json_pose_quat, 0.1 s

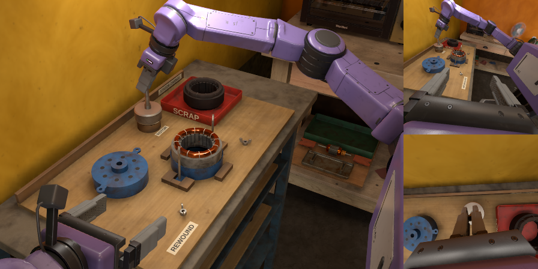R 718 -327 139, 43 -1 -90, -2 -100 0, 11. L 491 158 220, -11 -95 -28, -99 11 3, 94. Camera 243 531 682, 28 -76 -58, -93 -36 2
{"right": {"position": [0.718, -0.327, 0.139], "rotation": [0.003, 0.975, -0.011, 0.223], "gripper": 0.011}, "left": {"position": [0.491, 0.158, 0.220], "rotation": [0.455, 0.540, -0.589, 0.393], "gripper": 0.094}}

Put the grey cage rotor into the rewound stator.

{"right": {"position": [0.714, -0.324, 0.176], "rotation": [0.003, 0.974, -0.011, 0.227], "gripper": 0.000}, "left": {"position": [0.490, 0.159, 0.221], "rotation": [0.455, 0.539, -0.590, 0.394]}}
